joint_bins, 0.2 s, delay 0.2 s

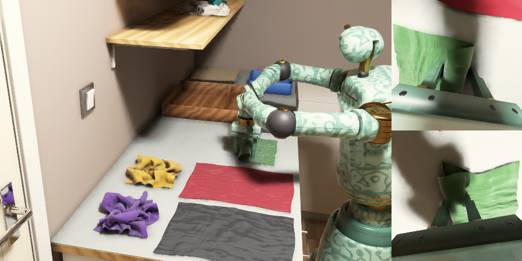R joints 108 21 -96 96 122 -101 19, 527 -59 16, 2 1 -100, -100 6 -2, 32. L joints 109 22 -98 93 125 -102 10, 534 74 14, -1 1 -100, 100 -4 -1, 59. Torso joints 193. Base. Camera 466 1579 740, 16 -91 -39, -98 -19 3

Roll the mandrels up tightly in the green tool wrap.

128 128 128 128 128 128 128 69 128 128 128 128 128 128 128 130 128 128 128 128
